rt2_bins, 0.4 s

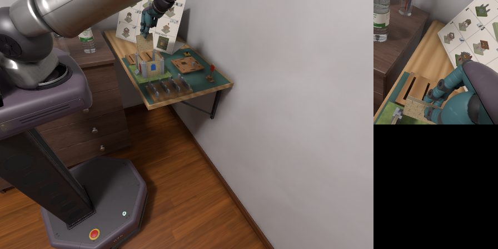R 488 195 966, -27 9 -96, 21 98 3, 2, tips 15 36 125, 25 52 126, 7 54 125, -10 43 57, -22 41 52. Base. Camera 68 -573 1293, 48 49 -73, 77 -63 9

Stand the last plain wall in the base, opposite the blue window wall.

0 128 128 121 127 131 127 253 128 129 127 128 128 128 128 129 129 128 128 128 128 128 128 128 128 128
